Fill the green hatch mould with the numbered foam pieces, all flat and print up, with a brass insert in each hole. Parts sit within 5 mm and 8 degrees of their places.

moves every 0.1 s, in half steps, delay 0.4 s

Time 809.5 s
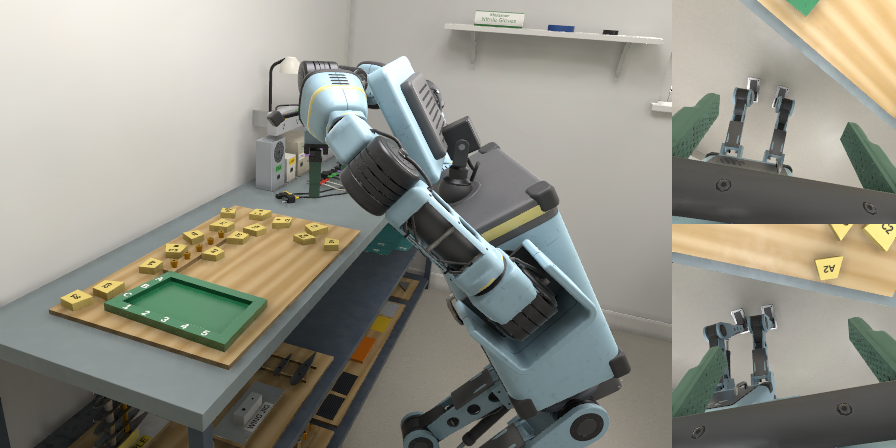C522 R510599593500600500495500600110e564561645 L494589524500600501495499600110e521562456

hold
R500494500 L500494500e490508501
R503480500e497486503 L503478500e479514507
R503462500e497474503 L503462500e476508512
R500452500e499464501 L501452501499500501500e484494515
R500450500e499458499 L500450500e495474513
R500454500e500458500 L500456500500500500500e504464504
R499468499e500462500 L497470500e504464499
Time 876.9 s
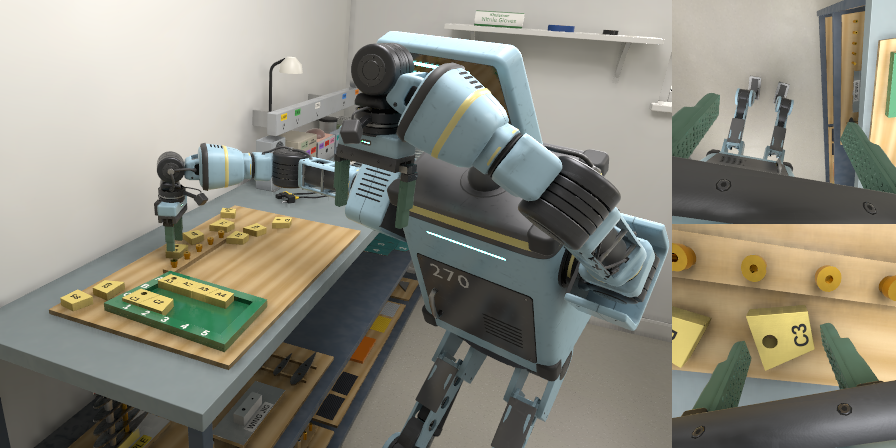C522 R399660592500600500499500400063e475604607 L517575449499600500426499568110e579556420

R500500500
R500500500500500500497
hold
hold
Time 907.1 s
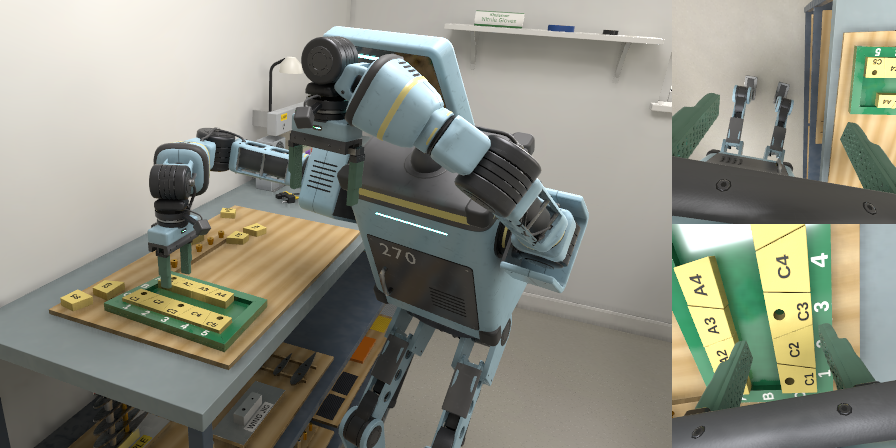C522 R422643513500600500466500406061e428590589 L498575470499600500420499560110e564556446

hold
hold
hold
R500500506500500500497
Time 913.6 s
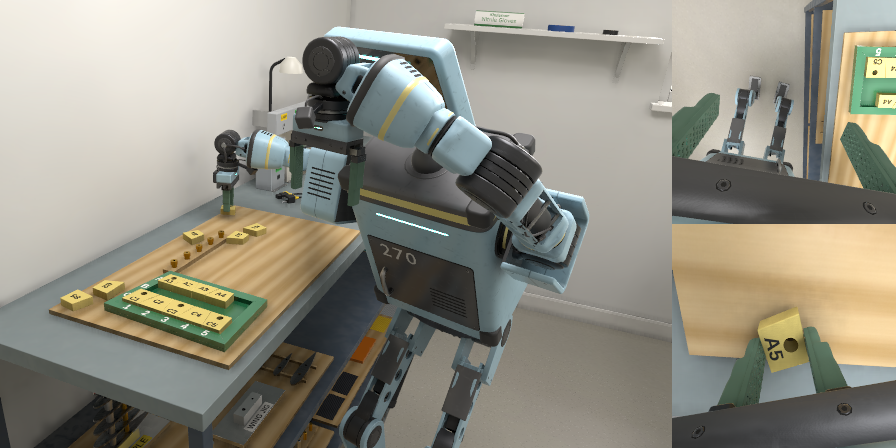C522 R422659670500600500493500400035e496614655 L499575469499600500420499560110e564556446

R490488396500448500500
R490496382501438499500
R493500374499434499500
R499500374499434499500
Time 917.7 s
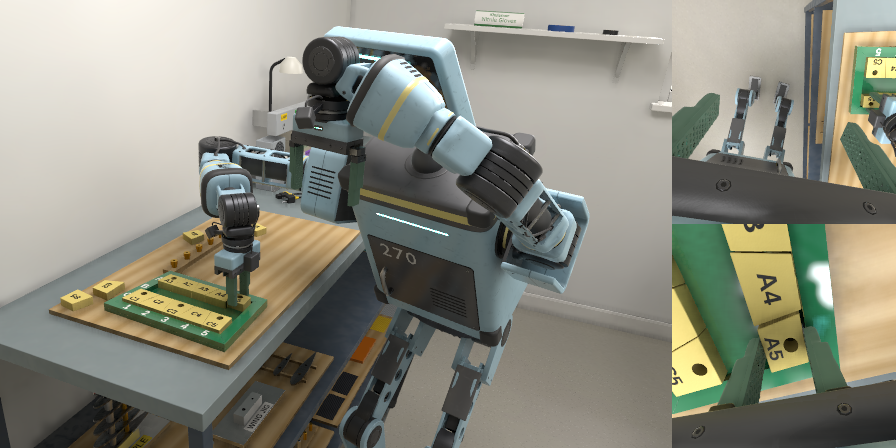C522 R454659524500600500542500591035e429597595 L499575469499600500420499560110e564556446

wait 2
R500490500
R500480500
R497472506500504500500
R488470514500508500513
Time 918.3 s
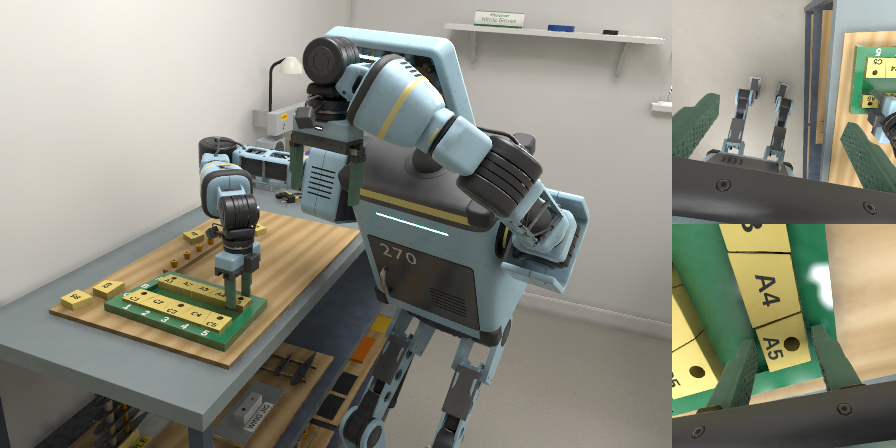C522 R454660524500600500542500591048e429597595 L499575469499600500420499560110e564556446

R474474536500520500500
R459478558500532500500
R450488586500544500500
R445496608500552500500
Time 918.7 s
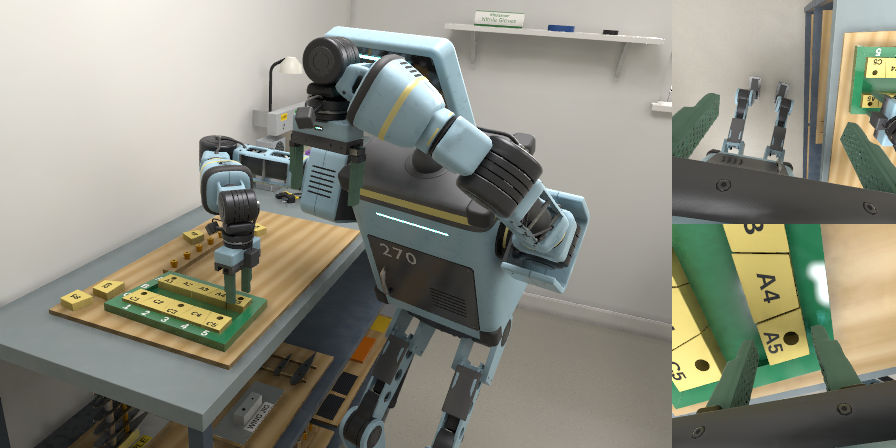C522 R454656524500600500543500590048e429596596 L499575469499600500420499560110e564556446

R450500619500556500500
R457500623500556500500
R469500627501556501500e599544599
R478500628503558500500
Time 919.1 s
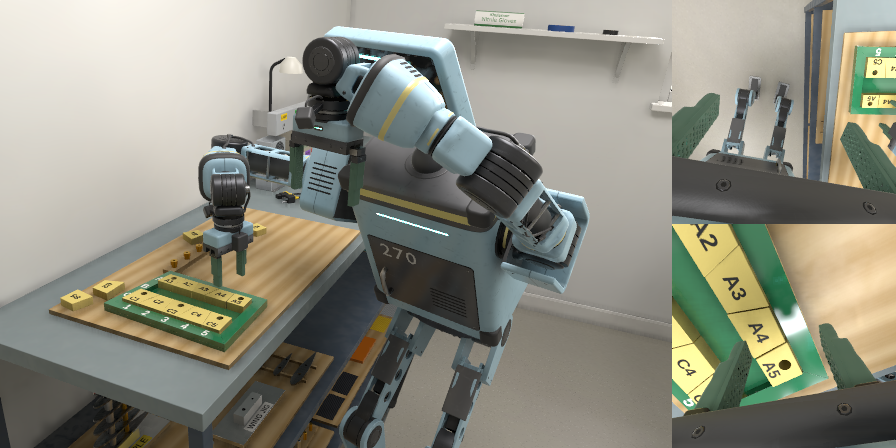C522 R445652536500600500562500578061e435599612 L499575469499600500420499560110e564556446

R491500630503558500500e611530573
R498500629500556500500e619514567
R505500630501556501500e622508555
R514498633501558501500e622514541
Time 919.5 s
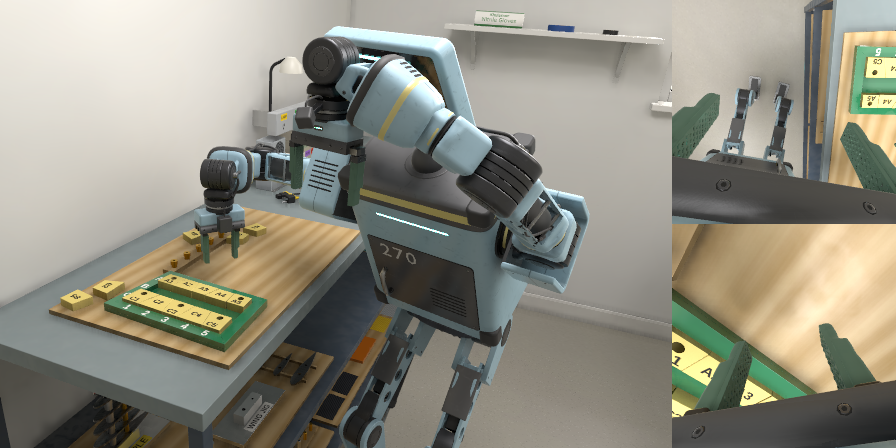C522 R436652562500600499589500546061e454610636 L499575469499600500420499560110e564556446

R522500628500558500500e624492534
R528502625501556499500e618480526
R532500624503556500500e613488514
R535504618501554501500
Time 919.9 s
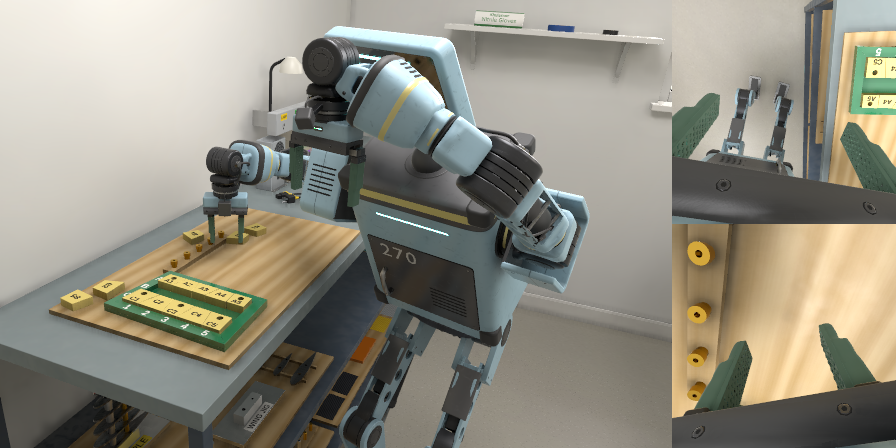C522 R436652591500600500600500505061e480615651 L499575469499600500420499560110e564556446

R533512601500546500500
R528518578501536499500
R519516549501524499500
R509512524500512500500
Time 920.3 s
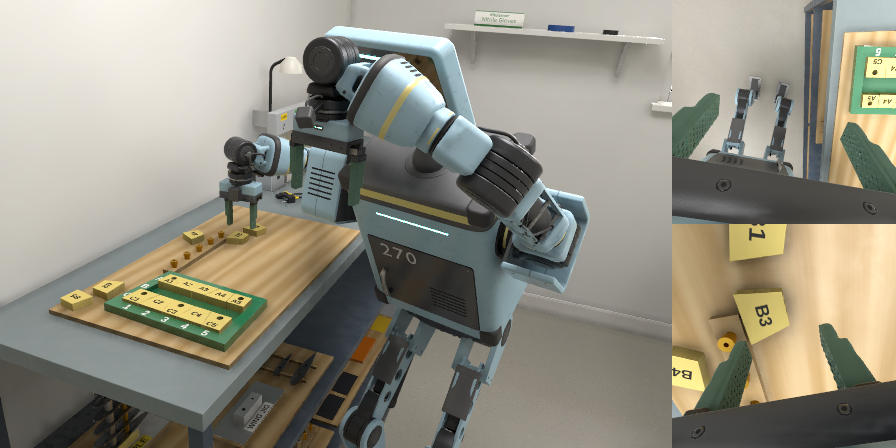C522 R442652618500600500593500462061e506613656 L499575469499600500420499560110e564556446

R504508507500504500500
hold
hold
hold
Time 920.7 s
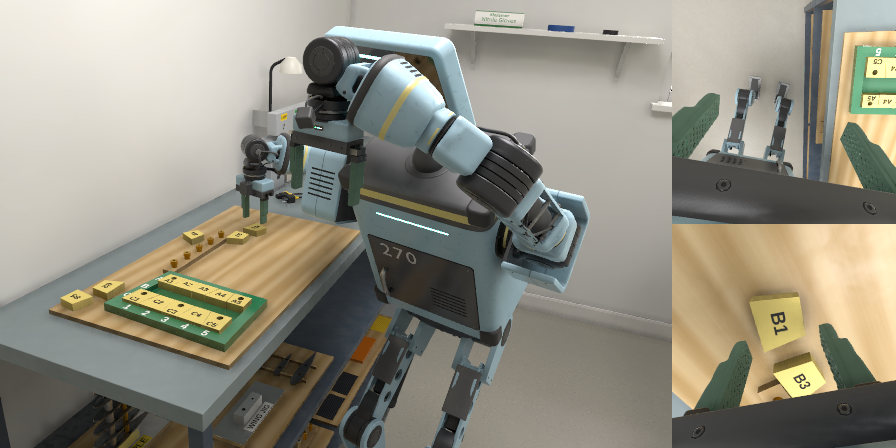C522 R448654636500600500578500438061e520615655 L499575469499600500420499560110e564556446

R497510500500500500497
R497520500500500500496
R499524501
R500524500500500500497
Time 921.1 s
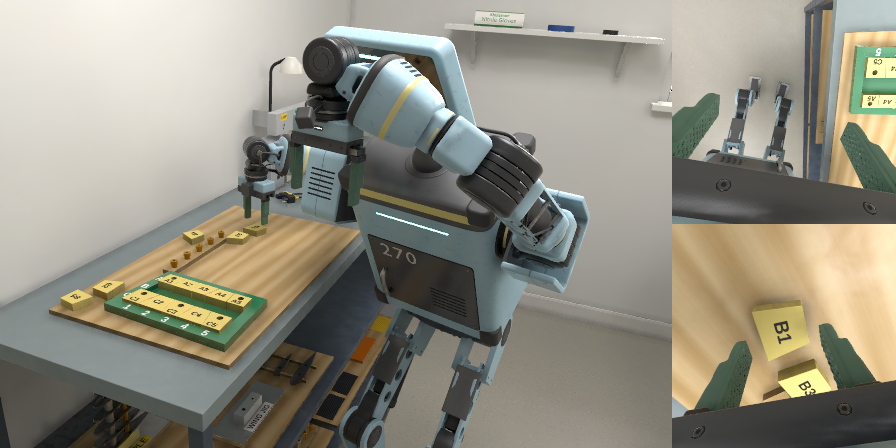C522 R448655637500600500577500436061e521615655 L499575469499600500420499560110e564556446

R500518500
R500512500501500501497
hold
R500502500500500500497
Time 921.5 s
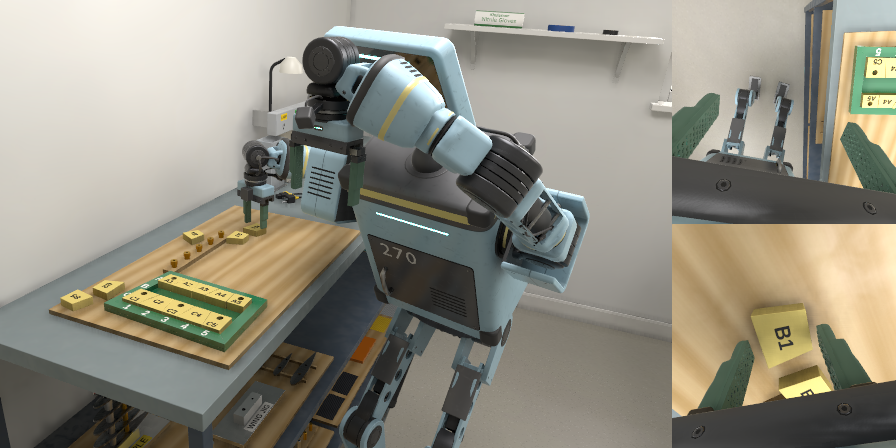C522 R448659637500600500577500436057e521617655 L499575469499600500420499560110e564556446

hold
R500500500500498500497
hold
R500500500500500500500
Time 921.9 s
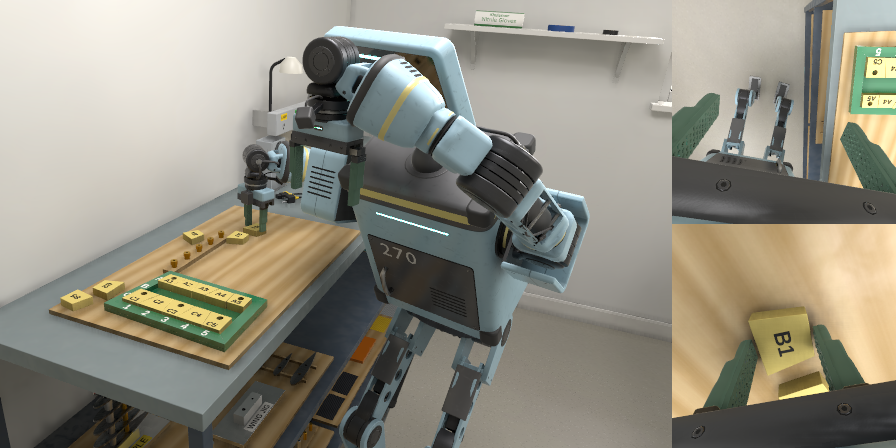C522 R448662637500600500577501436048e522618655 L499575469499600500420499560110e564556446

R500500500500500500497
hold
hold
hold
hold
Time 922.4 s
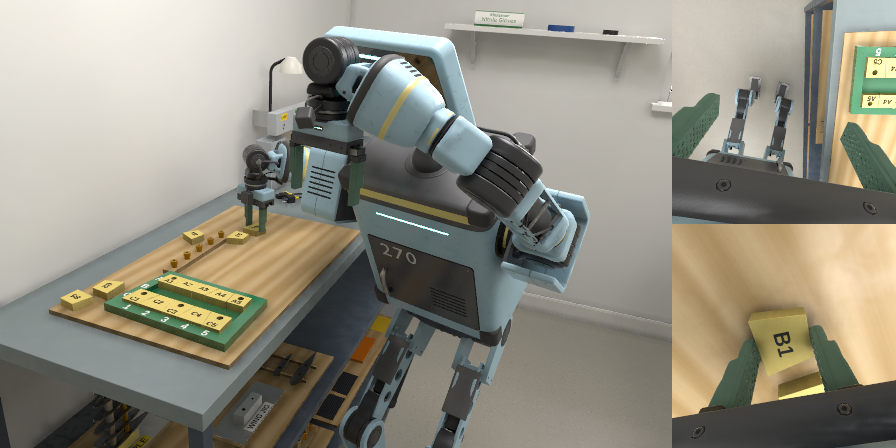C522 R448662637500600500578500437046e522618654 L499575469499600500420499560110e564556446

hold
R500500500500500500497
R500500500500500500496
R500500500500500500509
R500500500500500500497
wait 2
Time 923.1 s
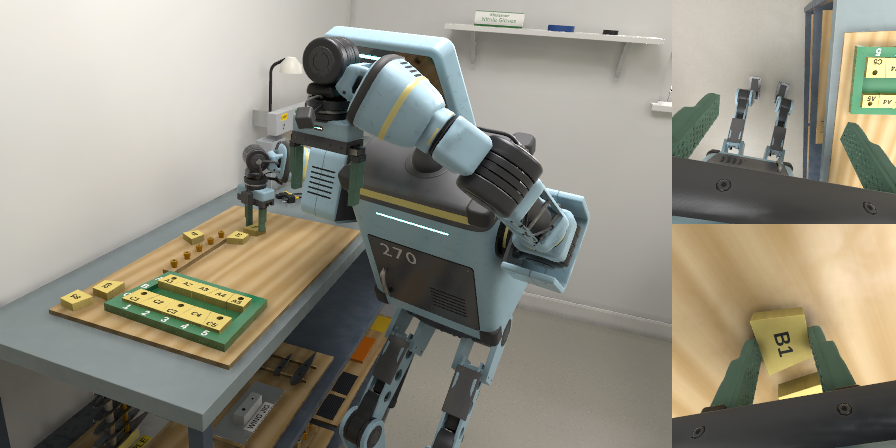C522 R448662637500600500578500437043e522618654 L499575469499600500420499560110e564556446

R500488500500500500496
R500476500500500500509
R500466497500500500497
R499460493500498500496
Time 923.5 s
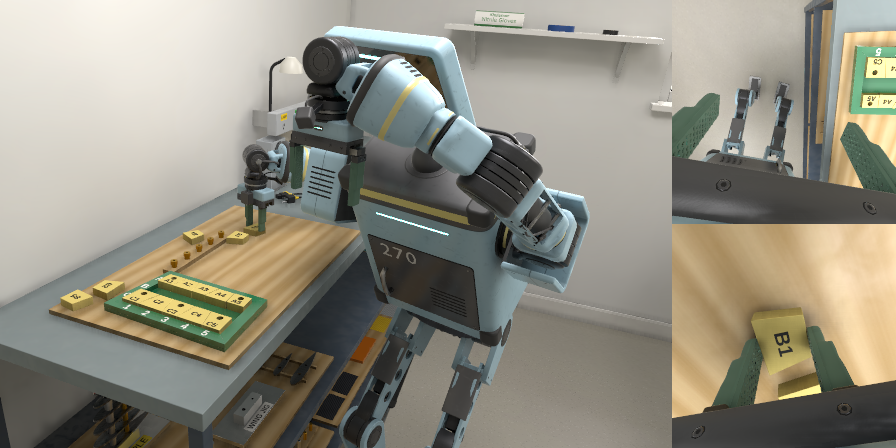C522 R448662637500600500578500437041e522618654 L499575469499600500420499560110e564556446

R491460476500488500509
R481464457500478500497
R471476429500464500500
R460488403499452499509
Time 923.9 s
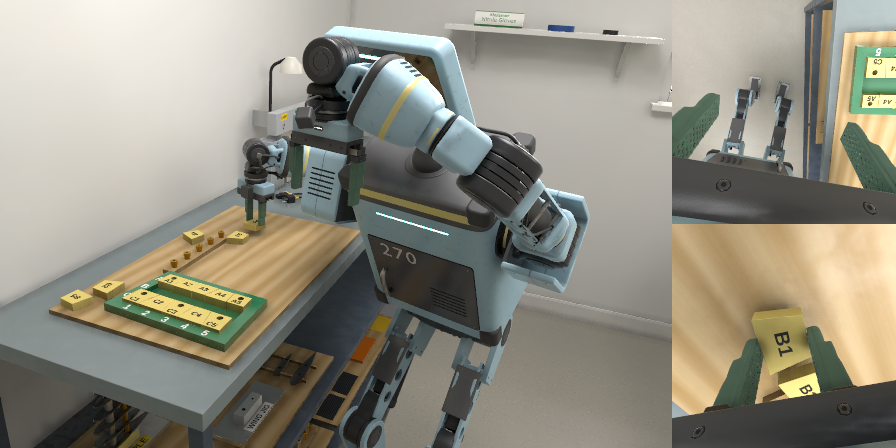C522 R448656637500600500578501437040e521616655 L499575469499600500420499560110e564556446

R453496390500444500500
R452500383500442500500
R452500380500440500500
R452500380500440500500
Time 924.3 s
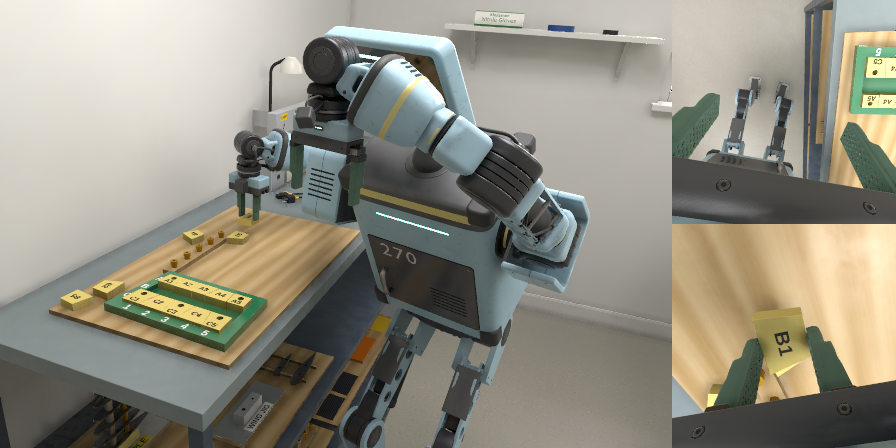C522 R443649625500600500589501455040e513612656 L499575469499600500420499560110e564556446

R451500381499440501500
R451500381497440500500
R452500383499442499500
R453500381500440500500
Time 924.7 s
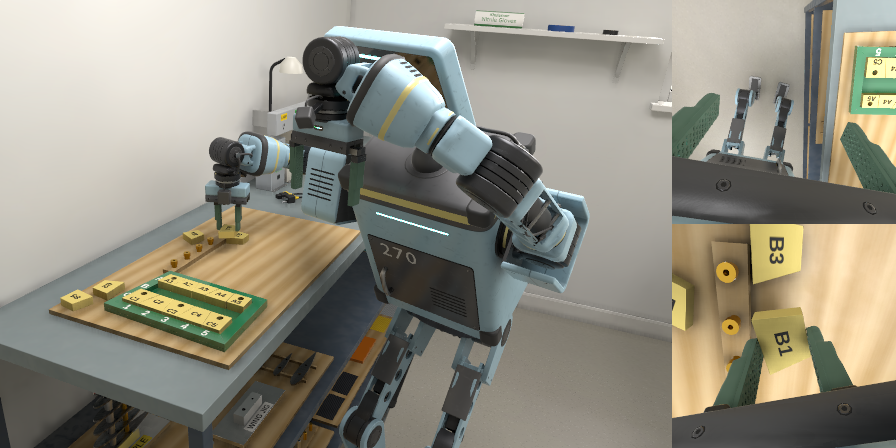C522 R433649599500600501600500498040e488610654 L499575469499600500420499560110e564556446

R452500380499440501500
R452500380499440501500
R452500383499442501500
R453504387499444501500
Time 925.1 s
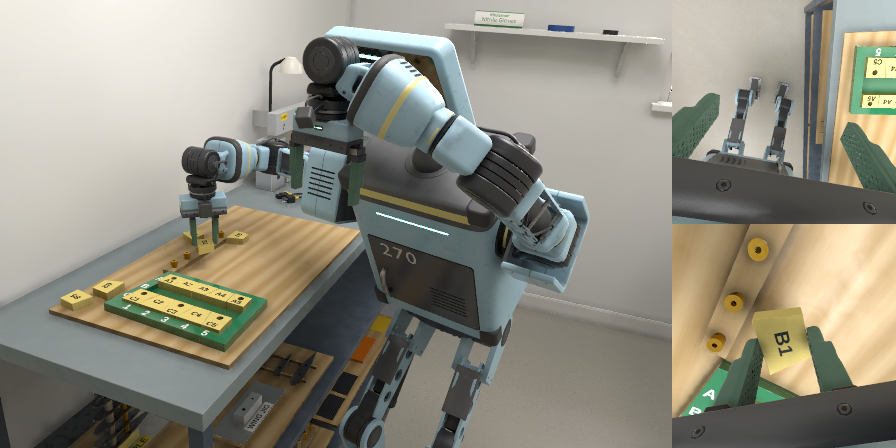C522 R422650574501600501591499541040e461607642 L499575469499600500420499560110e564556446

R460510403499452501500
R469514424499462501500
R480514456499476501500
R489510480499488501500
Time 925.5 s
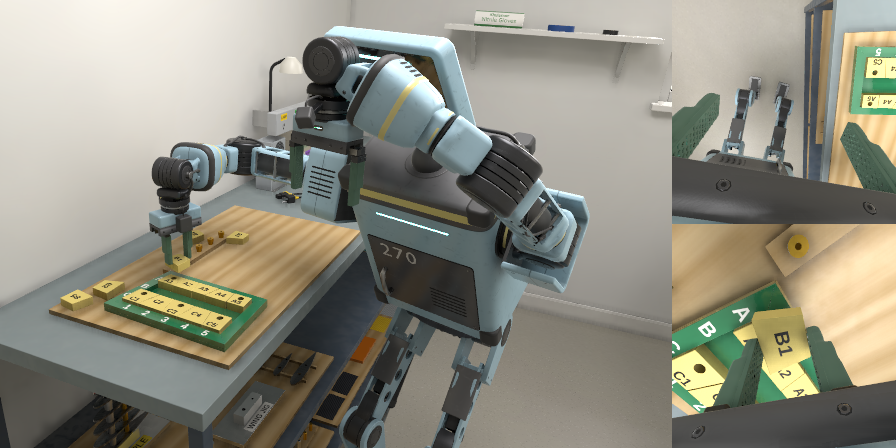C522 R412650548500600501564499577040e441602621 L499575469499600500420499560110e564556446

R496506493500496500500
hold
hold
hold
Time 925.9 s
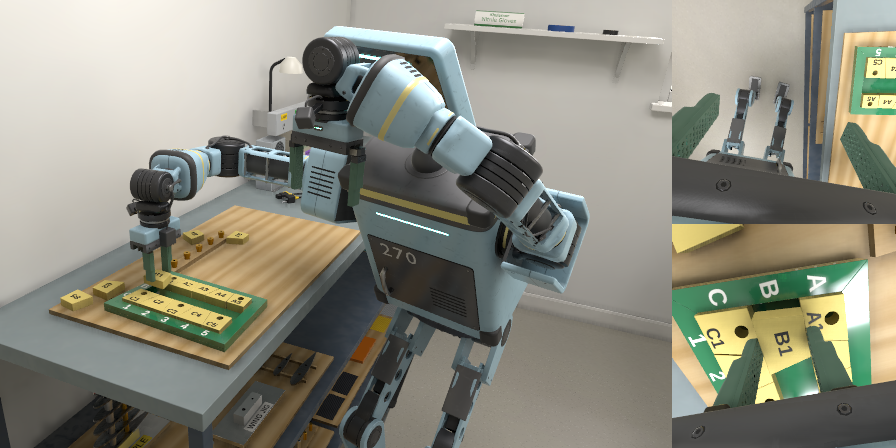C522 R406652534500600500544500590040e432598606 L499575469499600500420499560110e564556446

R500502503
R500506503
R500508503
R500510500
R500516500
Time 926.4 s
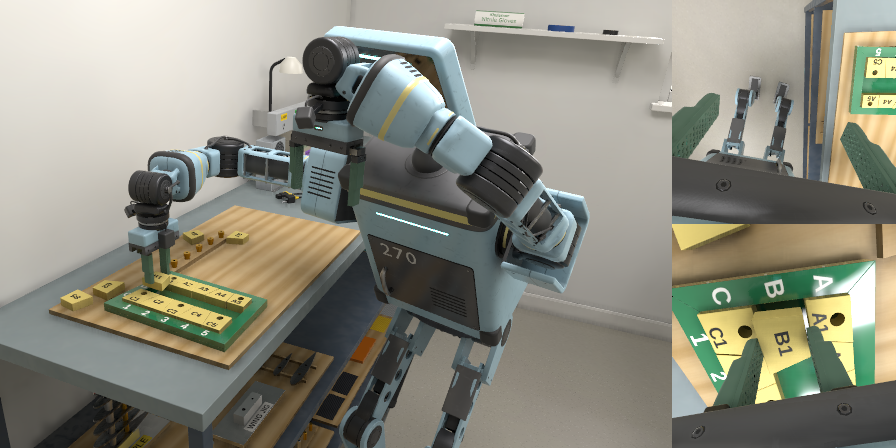C522 R406653533500600500542500591040e432598605 L499575469499600500420499560110e564556446

R500520500
R500516500
R500512500
R500508500
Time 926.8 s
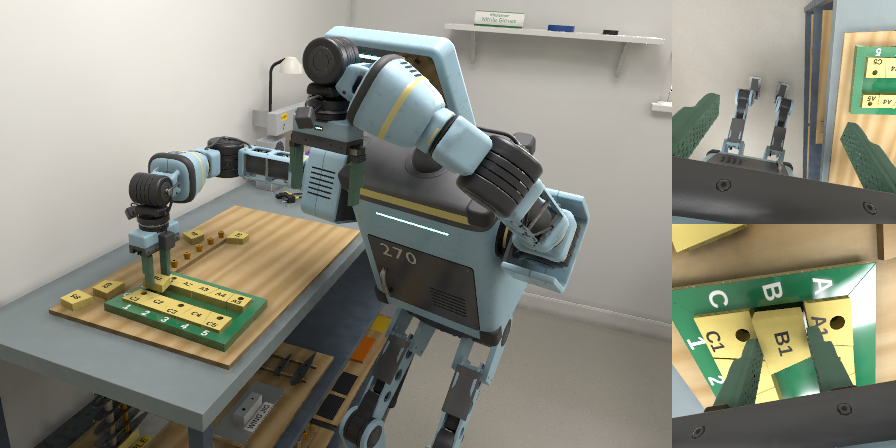C522 R406655534500600500542500591040e432599605 L499575469499600500420499560110e564556446

R500504500500500500514
hold
hold
hold
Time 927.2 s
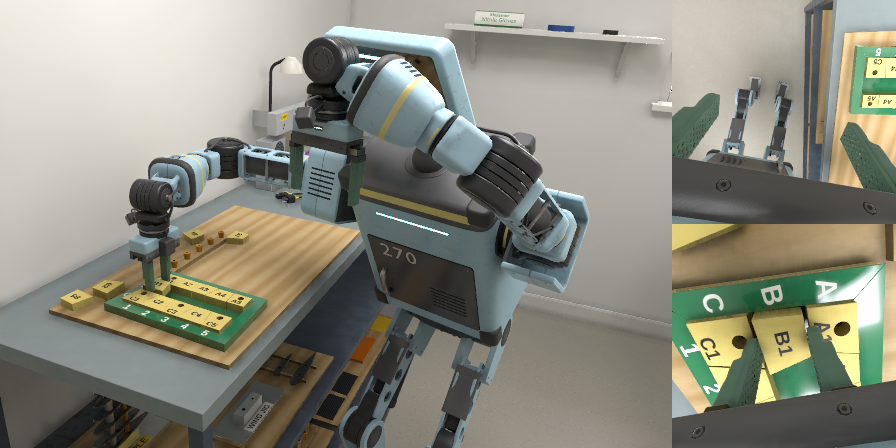C522 R406658534500600500542500591040e432599605 L499575469499600500420499560110e564556446

hold
hold
R500492500
R500484500
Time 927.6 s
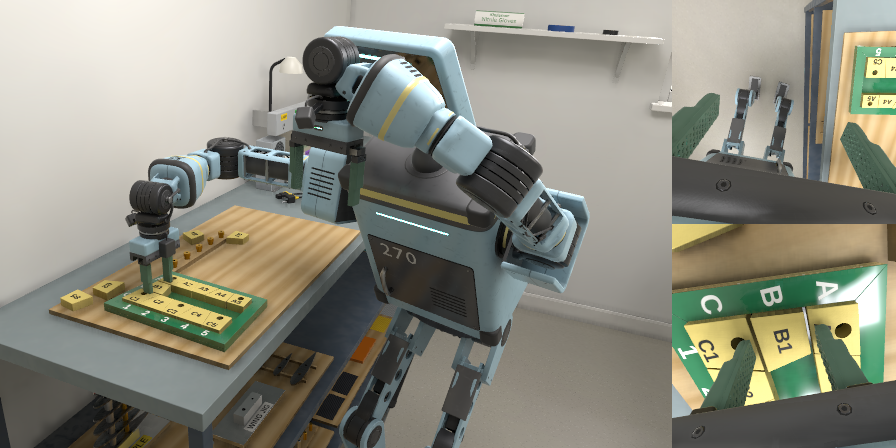C522 R406659534500600500542500591054e432599605 L499575469499600500420499560110e564556446

R497478500500504500500
R493476501500510500507
R482478501500524500500
R472482502500540500500
R460490502500556500500
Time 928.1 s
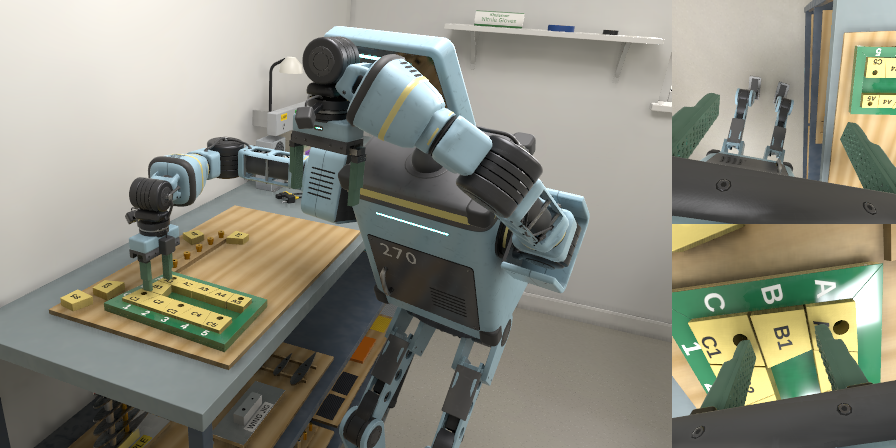C522 R406656534500600500542500591054e432599605 L499575469499600500420499560110e564556446

R453496503500566500500
R449500504500570500500
R448500503500570500500
R448500503501572501500
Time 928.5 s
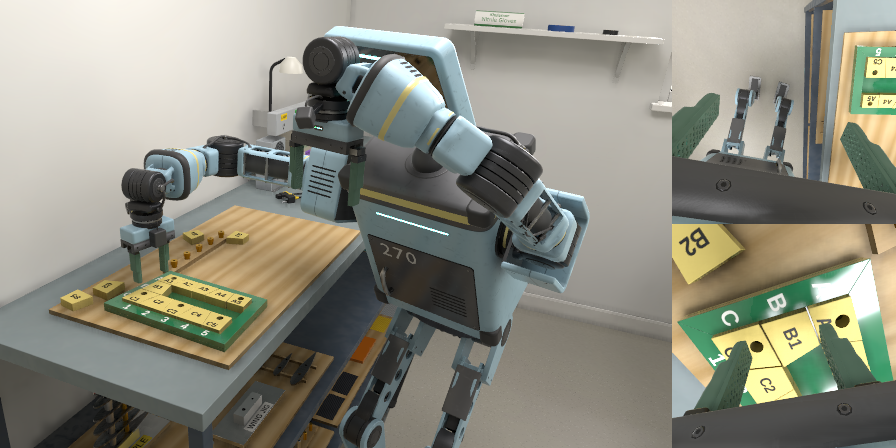C522 R401652534500600500562500578061e431598604 L499575469499600500420499560110e564556446

R448500503501572501500
R449502504501570501500
R452504504499568501500
R458510502499558501500e493506479
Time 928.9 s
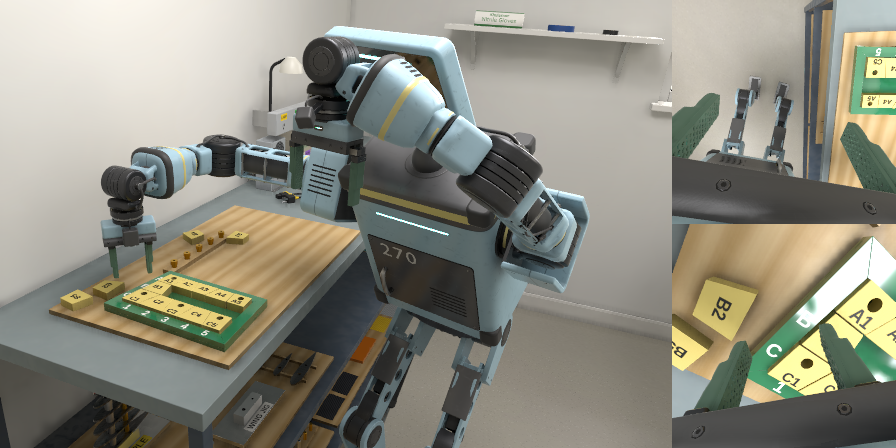C522 R390652535501600500593499536061e430596600 L499575469499600500420499560110e564556446

R466516502500546500500
R480518502501530501500
R490512501501514501500
R497508500
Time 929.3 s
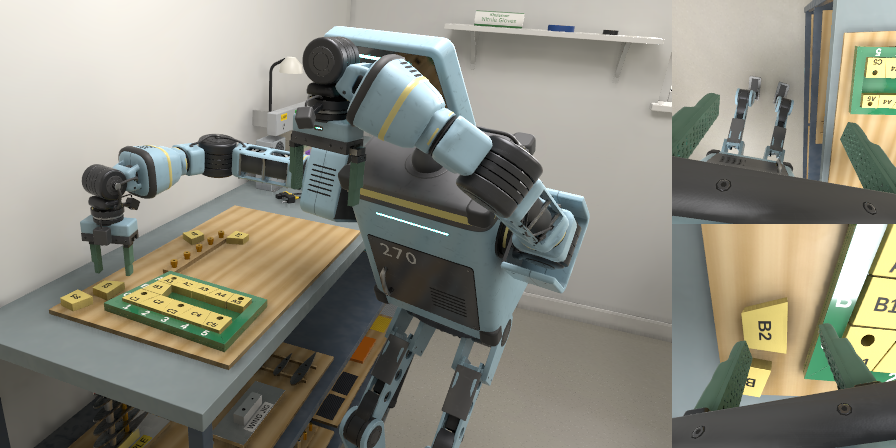C522 R379653536500600500599500485061e429595594 L499575469499600500420499560110e564556446

hold
hold
hold
R500510503499500501497
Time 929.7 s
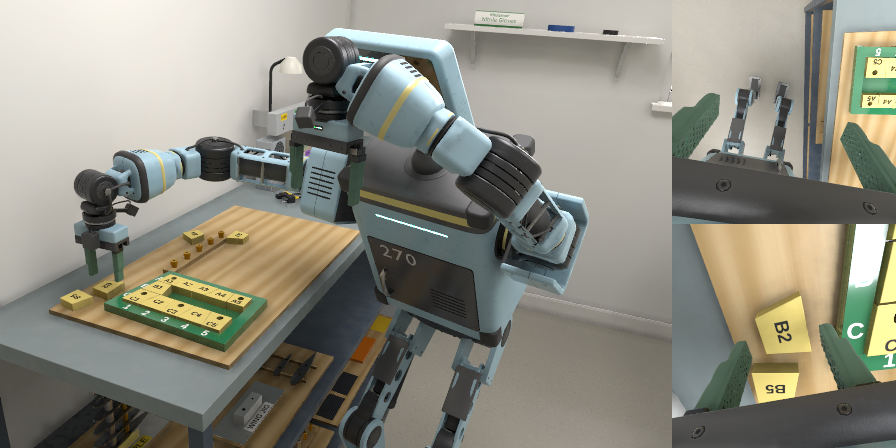C522 R375656536500600501594500466061e428596591 L499575469499600500420499560110e564557447

R500522503499500501496
R500526503
R500524500500500500497
R500518500
R500512500500500500497
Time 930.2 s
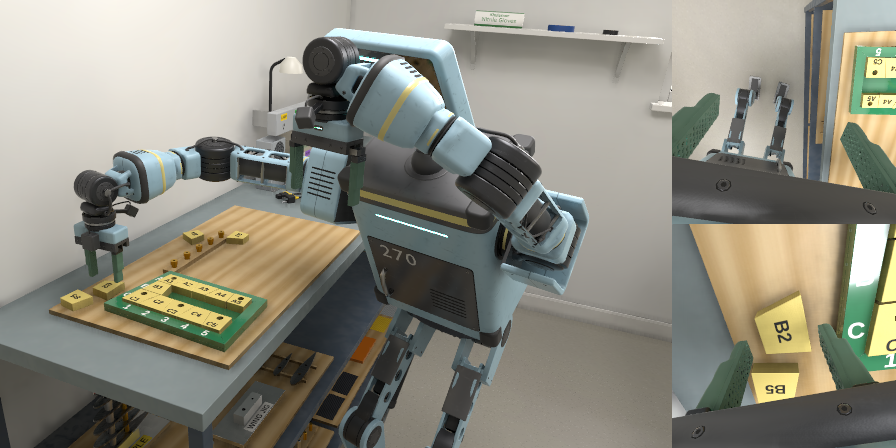C522 R375657536500600500594500467058e428596591 L499575469499600500420499560110e564557447

R500506500
R500502500500500500497
hold
R500500500500500500497
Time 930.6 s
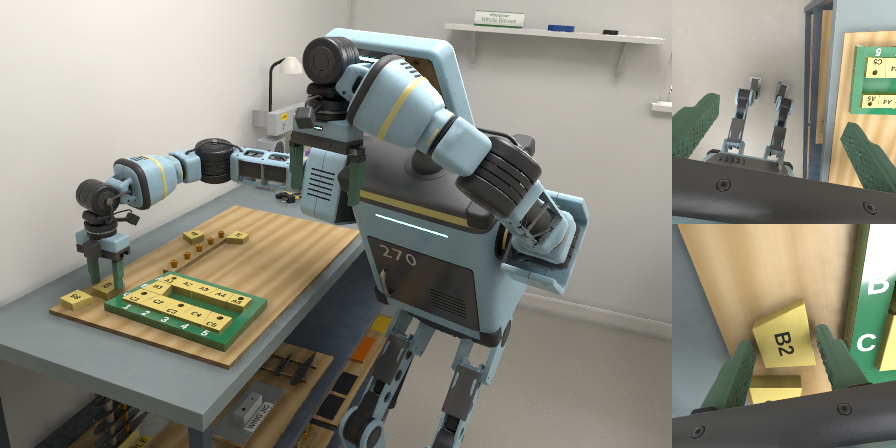C522 R375662536500600500594500466054e428598591 L499575469499600500420499560110e564557447

hold
hold
R500500500500500500497
hold
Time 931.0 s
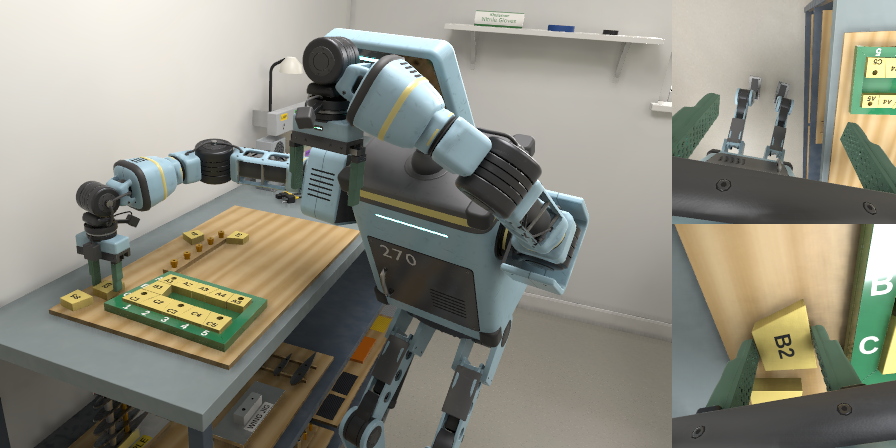C522 R375663536500600500594500467048e428598591 L499575469499600500420499560110e564557447

R500500500500500500496
R500500500500500500509
R500500500500500500497
hold
hold
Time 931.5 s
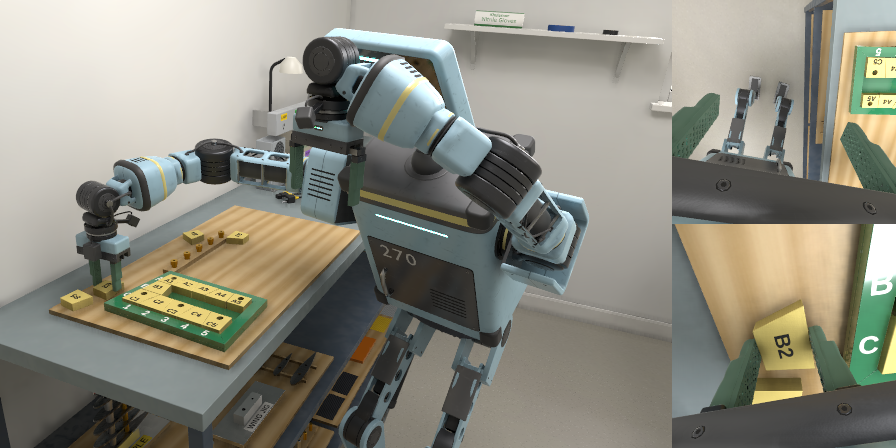C522 R375663536500600500594500467044e428598591 L499575469499600500420499560110e564557447

R500500500500500500496
R500502500500500500509
R500502500500500500497
R500500500500500500509
hold
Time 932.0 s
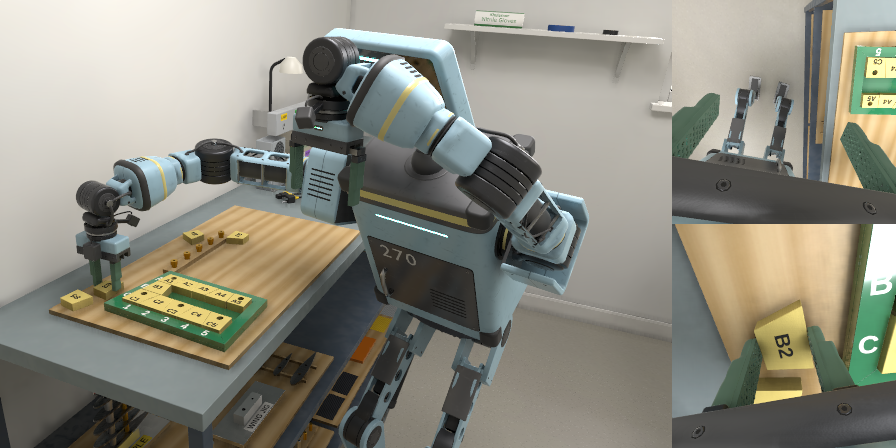C522 R375662536500600500594500467042e428598591 L499575469499600500420499560110e564557447

R500494500
R500482500
R501470499
R503460500500498500500
R510456499501490499500
R521460496501480499500
R537470492500462500500
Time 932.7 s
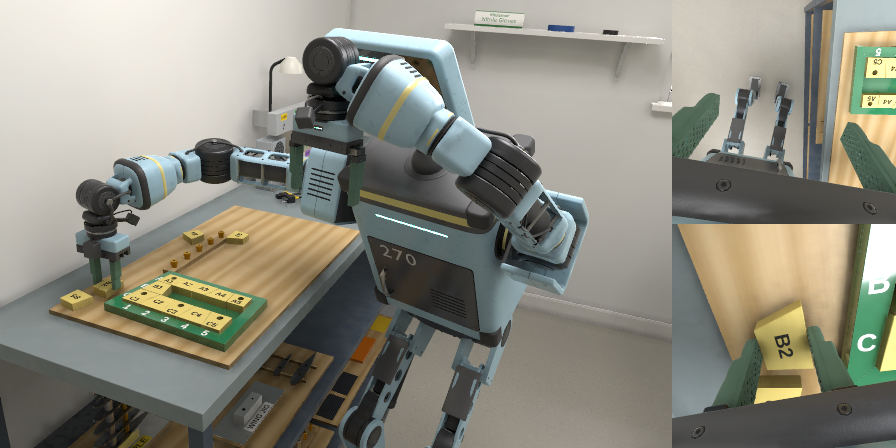C522 R375662536500600500594500467041e428597591 L499575469499600500420499560110e564557447

R554484490500444500500
R568494488500432500500
R575498486500426497500
R577500485500424497500
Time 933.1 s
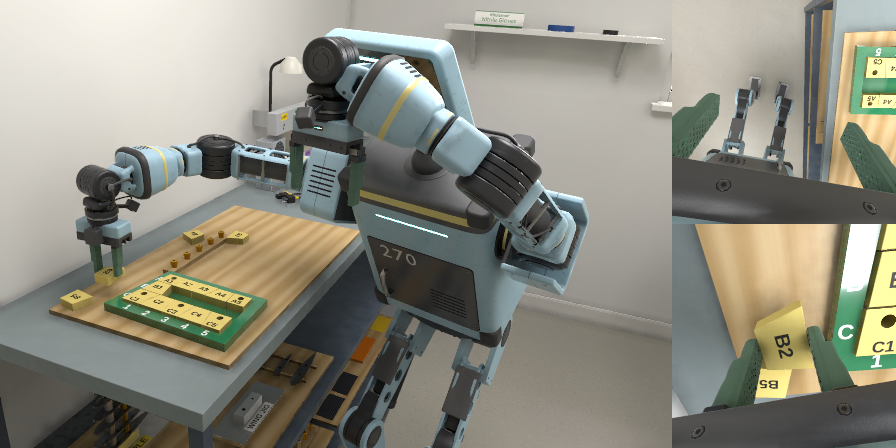C522 R377652536500600501597500474042e428595593 L499575469499600500420499560110e564557447

R577500485499422499500
R577502485500424500500
R575504486501426499500
R568508488501432499500
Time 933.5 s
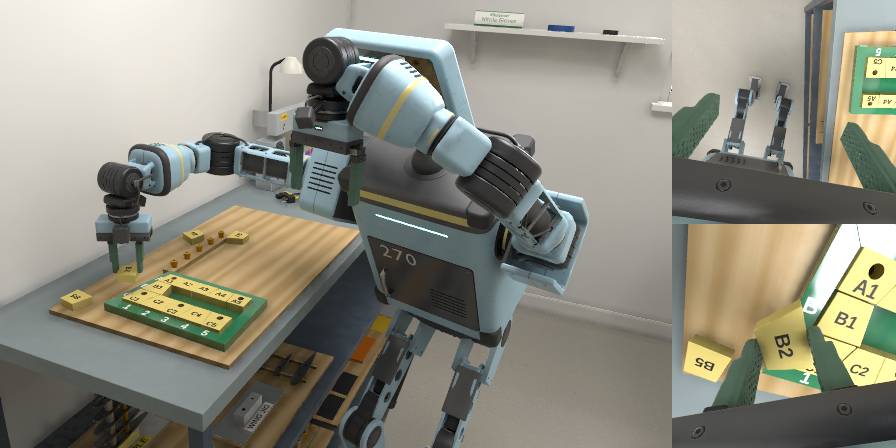C522 R391650533499600500598500522042e430595599 L499575469499600500420499560110e564557447

R558512489499442499500
R540514492499458499500
R521514496501476499500
R509510497501490499500
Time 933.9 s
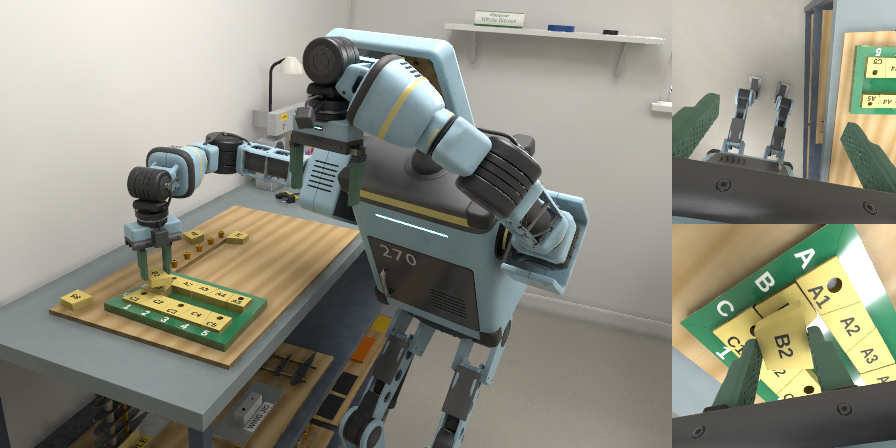C522 R408650530499600500570500571042e431595602 L499575469499600500420499560110e564557447

hold
hold
R500500500
hold
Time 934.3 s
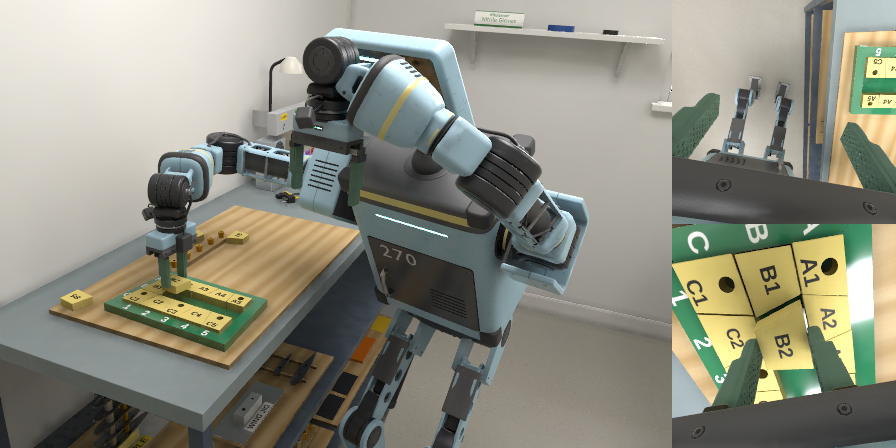C522 R417653528500600500543500590042e431595603 L499575469499600500420499560110e564557447

R500504500
R500510500
R500516500
R500520500
R500518500
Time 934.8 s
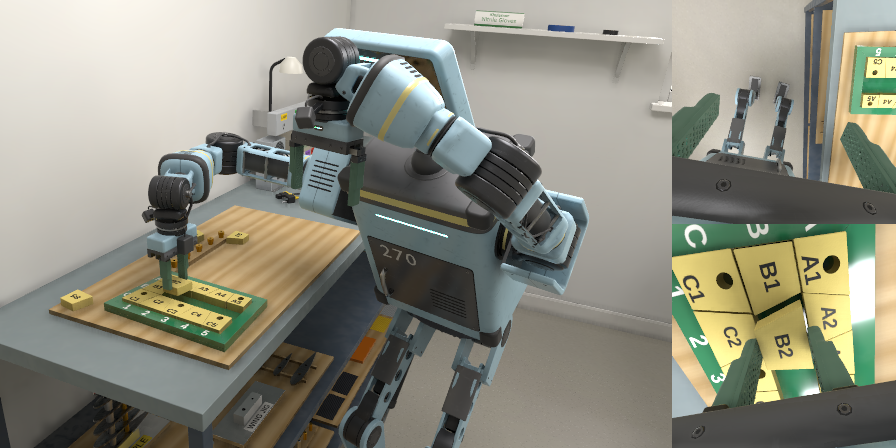C522 R417654528500600500542500591042e431595603 L499575469499600500420499560110e564557447

R497512503
R496506501
R497504500
R500504500499500501513
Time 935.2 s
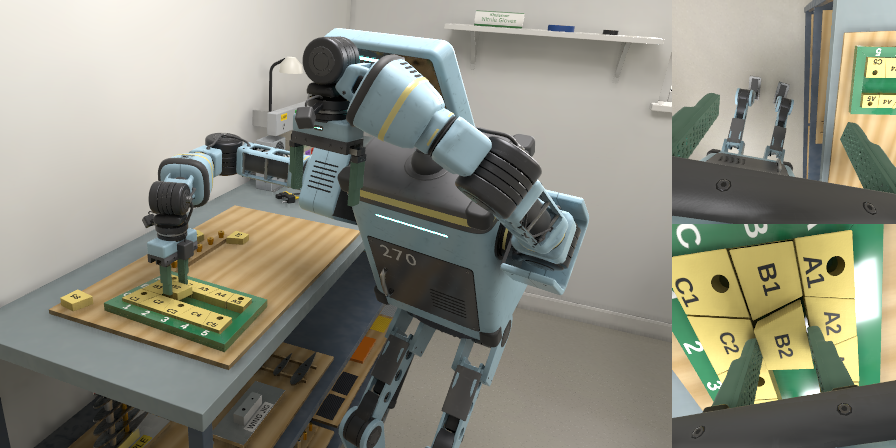C522 R417657528500600500542499591042e431596602 L499575469499600500420499560110e564557447

R500502500
hold
hold
hold
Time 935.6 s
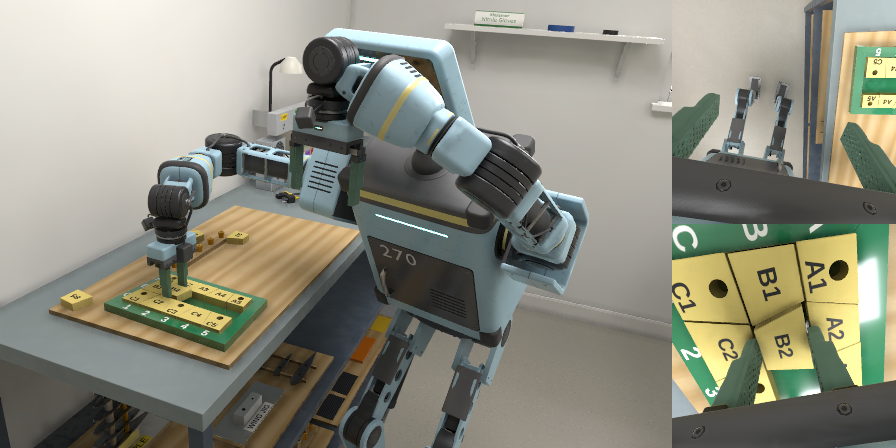C522 R417659528500600500542500591042e431596602 L499575469499600500420499560110e564557447

hold
R500492500
R501482501
R501476507500504500500
R504476518500510500504
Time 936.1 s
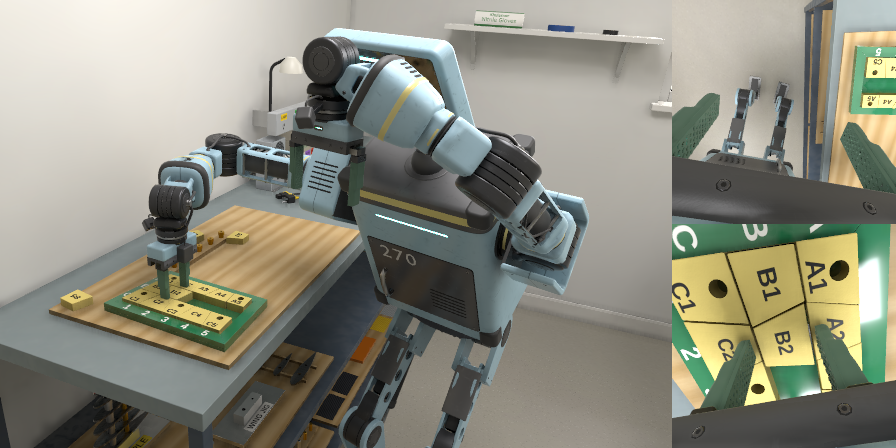C522 R417659528500600500542500591055e431596603 L499575469499600500420499560110e564557447

R510478546501520499500
R518482574501532499500
R523490602500546500500e549542592
R527498621500556500500e568548606
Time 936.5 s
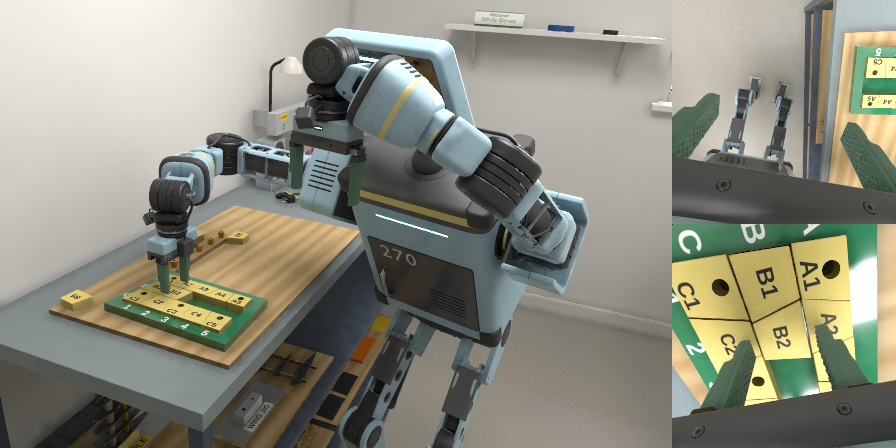C522 R417655529500600500544500590057e431596604 L499575469499600500420499560110e564557447

R529500629500560500500e585550607
R529502632501560499500e597552599
R531502634501560499500e608550590
R531500631500560500500e617528582
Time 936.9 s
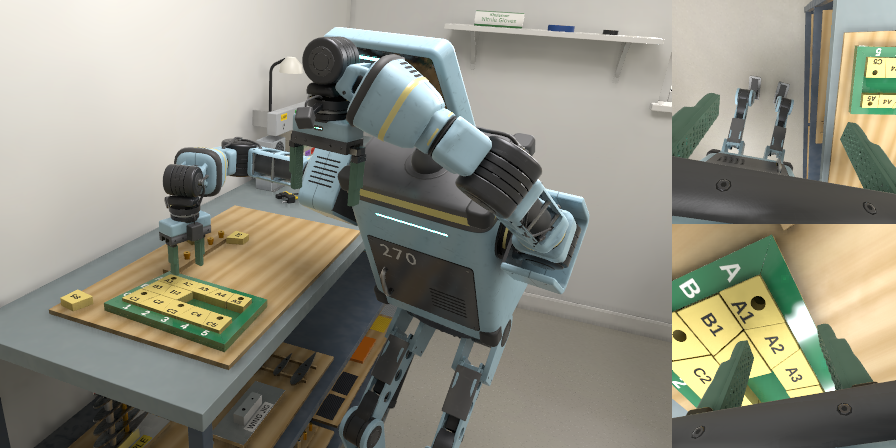C522 R421652547500600500567500574059e438602618 L499575469499600500420499560110e564556446

R532500632501562499500e621520569
R531500631501560499500e627500561
R528504631500560500500e625490547
R527506627501558499500
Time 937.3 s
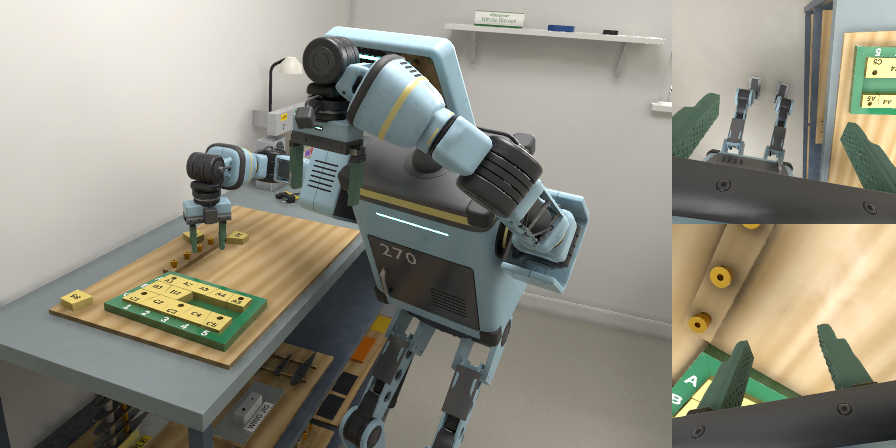C522 R428652575500600499593500537059e459613639 L499575469499600500420499560110e564556446

R524510607500550500500
R519516584500538500500
R511518553501524499500
R505514526501512499500
